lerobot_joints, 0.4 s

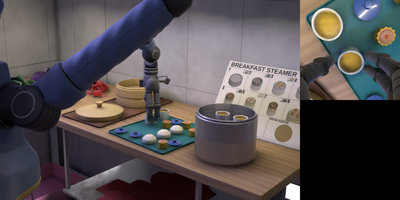R joints -28 135 26 118 -61 29 -67, 647 -412 869, -2 0 -100, -83 -55 1, 59, tips 0 -42 177, 15 40 178, -15 40 178. Torso joints 435. Base. Camera -1017 -1061 1455, 89 35 -28, 37 -93 0
{"j1.pos": -28.5, "j2.pos": 135.3, "j3.pos": 25.8, "j4.pos": 117.5, "j5.pos": -61.3, "j6.pos": 29.2, "j7.pos": -67.2, "grip.pos": 38, "thumb_x.pos": 0.0, "thumb_y.pos": -41.5, "thumb_z.pos": 176.6, "index_x.pos": 15.2, "index_y.pos": 39.6, "index_z.pos": 178.2, "middle_x.pos": -15.2, "middle_y.pos": 39.5, "middle_z.pos": 177.9, "t1.pos": 434.6, "forward.pos": 0.0, "left.pos": 0.0, "turn_left.pos": 0.0}

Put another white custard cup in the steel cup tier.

{"j1.pos": -28.7, "j2.pos": 135.2, "j3.pos": 25.8, "j4.pos": 117.6, "j5.pos": -61.0, "j6.pos": 28.8, "j7.pos": -67.1, "grip.pos": 35, "thumb_x.pos": 0.0, "thumb_y.pos": -36.5, "thumb_z.pos": 176.6, "index_x.pos": 15.2, "index_y.pos": 34.7, "index_z.pos": 178.2, "middle_x.pos": -15.2, "middle_y.pos": 34.5, "middle_z.pos": 177.9, "t1.pos": 434.7, "forward.pos": 0.0, "left.pos": 0.0, "turn_left.pos": 0.0}
